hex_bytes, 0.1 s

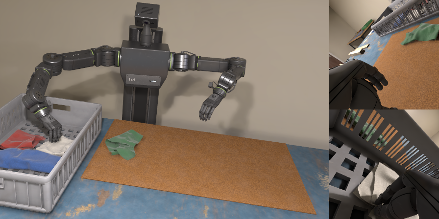R -404 783 1294, 7 100 -3, 89 -8 -45, 0, tips 12 31 106, 18 41 105, 3 41 106, -11 38 102, -24 40 92. L 258 659 1404, -9 99 -10, 65 14 75, 40, tips 13 -13 104, 17 -65 105, 4 -66 105, -11 -66 102, -23 -67 91. Base. Camera 807, 4 41 91, 99 -10 0

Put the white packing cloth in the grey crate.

800800800800800800FFF8008008008008008008008008008008008008008008008008008008008008007FC800800800800800800800800800800800800800800800800800800
